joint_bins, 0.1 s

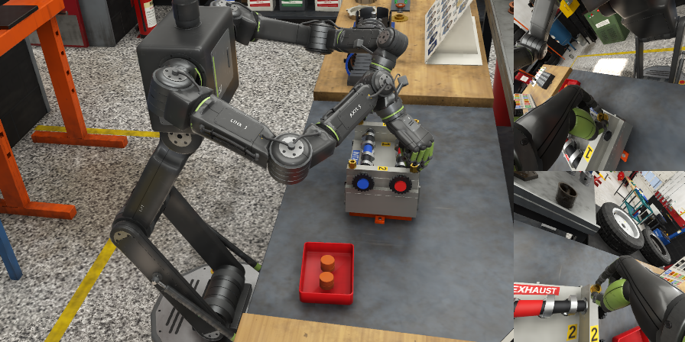R joints 70 20 -67 85 32 -97 76, 599 -107 167, -1 0 -100, 91 -42 -1, 5, tips 14 33 124, 16 61 125, 6 44 63, -10 42 57, -22 41 51. L joints 65 31 -57 84 103 -98 -75, 449 109 166, -1 -1 -100, 58 81 -1, 4, tips 16 -33 124, 15 -61 125, 6 -45 63, -10 -41 57, -22 -41 51. Torso joints 462. Base. Camera 560 -1371 1026, -23 79 -57, 97 22 -7

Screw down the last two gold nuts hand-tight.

128 140 126 138 139 151 102 22 128 126 128 128 130 128 128 128 128 128 128 128 128 128 128 121 140 132 146 122 149 161 19 128 130 128 128 125 128 128 128 128 128 128 128 128 128 128 129 128 128 128
